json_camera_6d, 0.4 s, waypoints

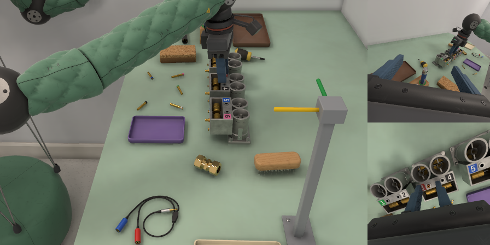R 100 -124 983, 13 78 61, -21 62 -75, 31. L 28 -477 1208, 61 63 -47, -78 42 -46, 110. Camera 597, -2 -78 -62
{"right": {"position": [0.100, -0.124, 0.983], "rotation": [0.969, 0.034, -0.244, -0.212, 0.623, -0.753], "gripper": 0.031}, "left": {"position": [0.028, -0.477, 1.208], "rotation": [0.094, -0.654, -0.751, -0.783, 0.417, -0.461], "gripper": 0.110}}

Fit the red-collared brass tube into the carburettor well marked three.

{"right": {"position": [0.069, -0.154, 0.958], "rotation": [0.923, -0.129, -0.362, -0.209, 0.621, -0.756], "gripper": 0.042}, "left": {"position": [0.027, -0.477, 1.209], "rotation": [0.093, -0.654, -0.751, -0.783, 0.418, -0.461], "gripper": 0.110}}
